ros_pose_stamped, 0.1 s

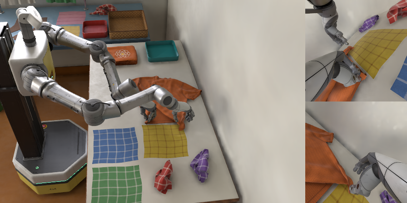R 846 -405 72, 5 1 -100, 98 17 5, 43, tips 14 21 134, 25 80 135, 7 81 136, -11 81 131. L 672 -337 17, 4 -1 -100, -94 34 -4, 0, tips 17 -42 135, 25 -53 135, 8 -55 136, -11 -51 131. Base. Camera 507 -1561 1288, 11 73 -68, 99 -13 2
right_pose: {position: {x: 0.8461, y: -0.4050, z: 0.0719}, orientation: {x: 0.642, y: 0.766, z: 0.021, w: 0.017}}
right_gripper: {position: 0.0428}
right_thumb: {thumb_x: 0.0138, thumb_y: 0.0213, thumb_z: 0.1340}
right_index: {index_x: 0.0251, index_y: 0.0801, index_z: 0.1353}
right_middle: {middle_x: 0.0066, middle_y: 0.0805, middle_z: 0.1357}
right_ring: {ring_x: -0.0113, ring_y: 0.0806, ring_z: 0.1311}
left_pose: {position: {x: 0.6715, y: -0.3370, z: 0.0174}, orientation: {x: -0.573, y: 0.820, z: -0.013, w: 0.013}}
left_gripper: {position: 0.0000}
left_thumb: {thumb_x: 0.0172, thumb_y: -0.0425, thumb_z: 0.1347}
left_index: {index_x: 0.0255, index_y: -0.0530, index_z: 0.1354}
left_middle: {middle_x: 0.0083, middle_y: -0.0548, middle_z: 0.1358}
left_ring: {ring_x: -0.0111, ring_y: -0.0513, ring_z: 0.1312}
base: {forward: 0.0000, left: 0.0000, turn_left: 0.000}

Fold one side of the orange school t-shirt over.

right_pose: {position: {x: 0.8464, y: -0.4056, z: 0.0505}, orientation: {x: 0.644, y: 0.765, z: 0.019, w: 0.015}}
right_gripper: {position: 0.0426}
right_thumb: {thumb_x: 0.0138, thumb_y: 0.0208, thumb_z: 0.1337}
right_index: {index_x: 0.0255, index_y: 0.0803, index_z: 0.1358}
right_middle: {middle_x: 0.0066, middle_y: 0.0806, middle_z: 0.1356}
right_ring: {ring_x: -0.0112, ring_y: 0.0807, ring_z: 0.1311}
left_pose: {position: {x: 0.6712, y: -0.3372, z: 0.0143}, orientation: {x: -0.572, y: 0.820, z: -0.012, w: 0.013}}
left_thumb: {thumb_x: 0.0236, thumb_y: -0.0895, thumb_z: 0.1062}
left_index: {index_x: 0.0174, index_y: -0.0264, index_z: 0.1204}
left_middle: {middle_x: 0.0048, middle_y: -0.0395, middle_z: 0.1270}
left_ring: {ring_x: -0.0111, ring_y: -0.0512, ring_z: 0.1312}
